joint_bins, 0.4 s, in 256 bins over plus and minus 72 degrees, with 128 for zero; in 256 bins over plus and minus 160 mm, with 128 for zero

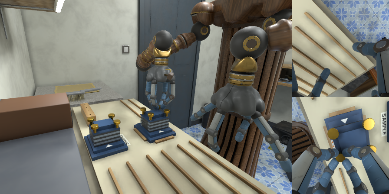R joints 18 60 -74 109 61 -108 137, 582 79 126, 6 7 -100, 55 -83 -2, 20, tips 0 -20 178, 20 0 178, 0 20 178, -19 -1 178. L joints 77 95 -105 123 86 -74 50, 531 409 115, 0 0 -100, -100 -6 0, 88, tips 0 54 179, 146 0 158, 0 -54 179, -146 0 157. Torso joints 366. Camera 951 687 391, -42 -85 -31, -90 44 2

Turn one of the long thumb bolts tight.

125 121 136 128 121 121 174 6 128 128 128 128 128 128 129 129 128 128 128 129 128 128 128 128 128 128 128 115 128 128 128 128 128 128 128 128 128 128 128 128 129
